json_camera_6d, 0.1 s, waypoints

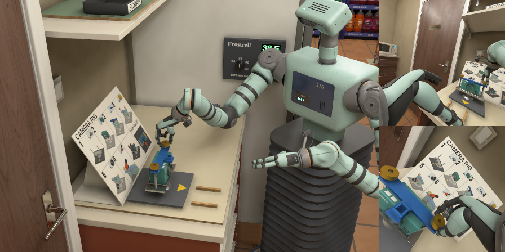R -87 61 1542, 1 88 48, -98 -9 17, 7, tips 1 26 104, 25 53 106, 6 36 61. L 243 115 1398, -73 15 67, 66 -13 74, 81, tips 13 10 103, 18 -89 104, 3 -89 105. Base. Camera 952, -1 -88 -48
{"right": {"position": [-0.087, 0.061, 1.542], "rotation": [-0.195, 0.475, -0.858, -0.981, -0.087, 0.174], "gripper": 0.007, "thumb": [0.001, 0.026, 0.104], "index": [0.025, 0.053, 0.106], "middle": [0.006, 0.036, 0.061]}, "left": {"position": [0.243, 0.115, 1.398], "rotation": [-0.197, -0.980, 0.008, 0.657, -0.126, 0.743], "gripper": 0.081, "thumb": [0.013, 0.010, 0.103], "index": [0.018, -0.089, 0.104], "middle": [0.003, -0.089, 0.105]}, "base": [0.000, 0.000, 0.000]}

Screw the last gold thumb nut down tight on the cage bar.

{"right": {"position": [-0.087, 0.061, 1.542], "rotation": [-0.195, 0.475, -0.858, -0.981, -0.087, 0.175], "gripper": 0.000, "thumb": [0.013, 0.029, 0.102], "index": [0.015, 0.050, 0.104], "middle": [0.006, 0.036, 0.061]}, "left": {"position": [0.242, 0.115, 1.398], "rotation": [-0.196, -0.980, 0.009, 0.657, -0.125, 0.744], "gripper": 0.081, "thumb": [0.013, 0.010, 0.103], "index": [0.018, -0.089, 0.104], "middle": [0.003, -0.089, 0.105]}, "base": [0.000, 0.000, -0.001]}
